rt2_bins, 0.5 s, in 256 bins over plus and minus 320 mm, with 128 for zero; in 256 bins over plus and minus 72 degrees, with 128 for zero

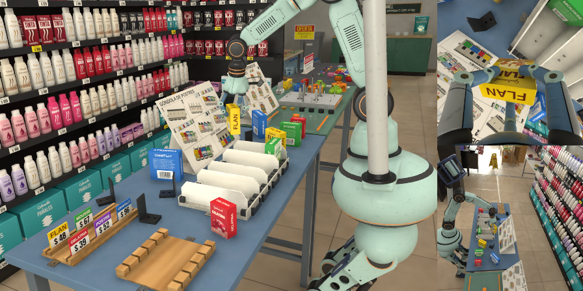R 444 59 198, 13 -13 -98, -16 98 -15, 42, tips 0 -28 146, 24 11 145, -28 17 147. Base. Camera -217 1225 565, 50 -79 -35, -85 -53 -3

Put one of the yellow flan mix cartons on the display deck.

0 113 152 130 128 128 116 205 128 128 128 128 128 128 128 128 128 128 128 128
